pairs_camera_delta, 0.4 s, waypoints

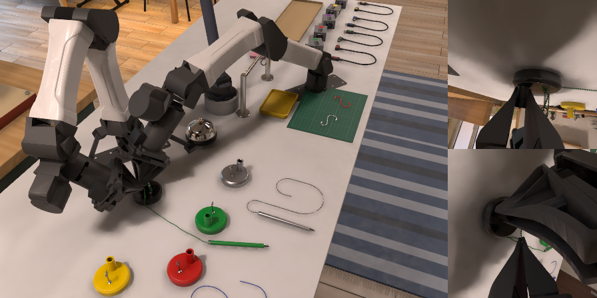R -186 80 914, 71 47 53, 67 -66 -32, 2. L -188 75 965, -56 81 18, 56 53 -63, 16. Camera 714, -3 -75 -66

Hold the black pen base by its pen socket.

R: position x=+1 y=+0 z=+0 rotation rx=+0.1 ry=-0.1 rz=+0.0 grip=+11 | L: position x=+0 y=+0 z=+0 rotation rx=+0.0 ry=+0.0 rz=+0.0 grip=+15
